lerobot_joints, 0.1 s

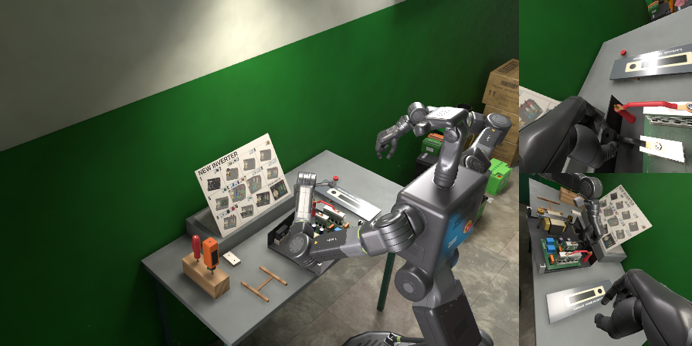R joints 130 85 -119 122 104 -60 -9, 369 -299 272, 0 0 -100, 71 71 0, 7, tips 15 31 124, 15 62 125, 6 43 74, -10 40 66, -21 39 60. L joints 53 21 -54 91 50 -71 6, 516 16 108, 0 1 -100, -69 73 1, 10, tips 17 -29 124, 15 -65 125, 7 -44 72, -10 -41 64, -21 -40 58. Torso joints 365. Base. Camera -477 1252 1375, 59 -57 -57, -70 -71 -1
{"right_j1.pos": 129.5, "right_j2.pos": 84.6, "right_j3.pos": -118.8, "right_j4.pos": 122.3, "right_j5.pos": 103.8, "right_j6.pos": -60.4, "right_j7.pos": -8.9, "right_grip.pos": 7, "right_thumb_x.pos": 15.2, "right_thumb_y.pos": 31.2, "right_thumb_z.pos": 124.4, "right_index_x.pos": 15.4, "right_index_y.pos": 62.4, "right_index_z.pos": 125.1, "right_middle_x.pos": 6.2, "right_middle_y.pos": 43.5, "right_middle_z.pos": 74.3, "right_ring_x.pos": -10.1, "right_ring_y.pos": 40.3, "right_ring_z.pos": 66.0, "right_little_x.pos": -21.2, "right_little_y.pos": 39.3, "right_little_z.pos": 59.8, "left_j1.pos": 52.5, "left_j2.pos": 20.9, "left_j3.pos": -53.6, "left_j4.pos": 90.8, "left_j5.pos": 49.6, "left_j6.pos": -71.1, "left_j7.pos": 6.0, "left_grip.pos": 11, "left_thumb_x.pos": 16.5, "left_thumb_y.pos": -29.1, "left_thumb_z.pos": 124.0, "left_index_x.pos": 15.0, "left_index_y.pos": -64.9, "left_index_z.pos": 125.2, "left_middle_x.pos": 6.6, "left_middle_y.pos": -43.5, "left_middle_z.pos": 71.9, "left_ring_x.pos": -10.0, "left_ring_y.pos": -40.8, "left_ring_z.pos": 63.7, "left_little_x.pos": -21.0, "left_little_y.pos": -39.7, "left_little_z.pos": 57.6, "t1.pos": 364.6, "forward.pos": 0.0, "left.pos": 0.0, "turn_left.pos": 0.0}

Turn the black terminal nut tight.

{"right_j1.pos": 129.5, "right_j2.pos": 84.6, "right_j3.pos": -118.8, "right_j4.pos": 122.2, "right_j5.pos": 103.9, "right_j6.pos": -60.4, "right_j7.pos": -9.0, "right_grip.pos": 7, "right_thumb_x.pos": 15.3, "right_thumb_y.pos": 30.8, "right_thumb_z.pos": 124.4, "right_index_x.pos": 15.3, "right_index_y.pos": 62.7, "right_index_z.pos": 125.1, "right_middle_x.pos": 6.1, "right_middle_y.pos": 43.5, "right_middle_z.pos": 74.4, "right_ring_x.pos": -10.2, "right_ring_y.pos": 40.9, "right_ring_z.pos": 65.4, "right_little_x.pos": -20.9, "right_little_y.pos": 39.4, "right_little_z.pos": 59.9, "left_j1.pos": 56.3, "left_j2.pos": 20.2, "left_j3.pos": -53.9, "left_j4.pos": 80.7, "left_j5.pos": 70.0, "left_j6.pos": -70.6, "left_j7.pos": -26.3, "left_grip.pos": 0, "left_thumb_x.pos": 14.5, "left_thumb_y.pos": -36.1, "left_thumb_z.pos": 123.0, "left_index_x.pos": 16.0, "left_index_y.pos": -55.9, "left_index_z.pos": 123.2, "left_middle_x.pos": 6.6, "left_middle_y.pos": -43.5, "left_middle_z.pos": 68.9, "left_ring_x.pos": -9.9, "left_ring_y.pos": -40.8, "left_ring_z.pos": 60.7, "left_little_x.pos": -20.4, "left_little_y.pos": -39.1, "left_little_z.pos": 55.8, "t1.pos": 364.6, "forward.pos": 0.0, "left.pos": 0.0, "turn_left.pos": 0.0}
